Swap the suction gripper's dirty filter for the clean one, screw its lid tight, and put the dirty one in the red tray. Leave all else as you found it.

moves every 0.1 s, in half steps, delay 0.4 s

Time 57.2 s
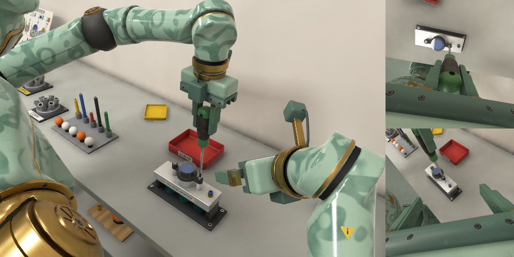C535 R526587347476566571595500532110e524594252 L507585376500600500589500453031e447545414

L500500500498476500500
L500492498
L500488498
L498488498
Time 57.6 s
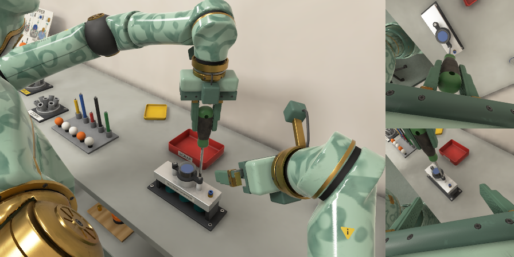C535 R526587347476566571595500532110e524594252 L507585376500600500598500518031e448548414

hold
hold
hold
L498500502500466498500
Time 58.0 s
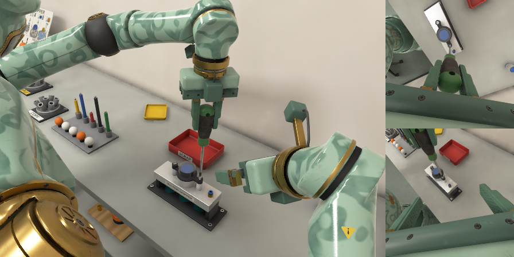C535 R527587347476566571595500532110e524594252 L507584376499600499598501520031e448547413

L498502502502438498500
L498510500500454500500
L498518498500476500500
L498514498500454500500
L498510500500416500500
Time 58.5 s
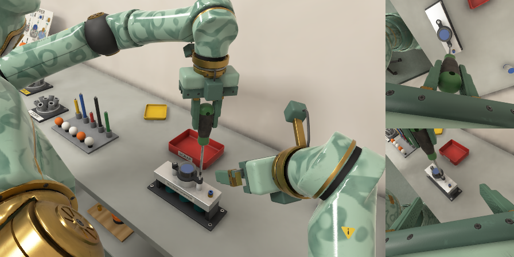C535 R527587347476566571595500532110e524594252 L507584376500600500593500537031e448548414

L500510500500398500500
L500510500500394500500
L500510498500394500500
L500508498500402500500e508530497
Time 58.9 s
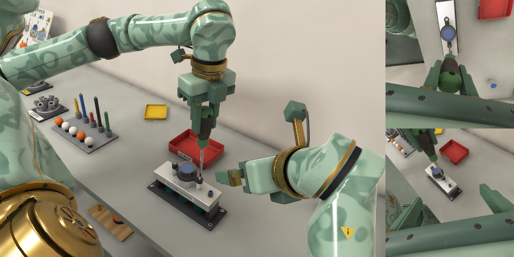C535 R526587346476566571595500532110e524594252 L507585376501600500574499567031e448551415

L500504500498436500500e508522497
L500500500
L500494500
L500488500500508500500
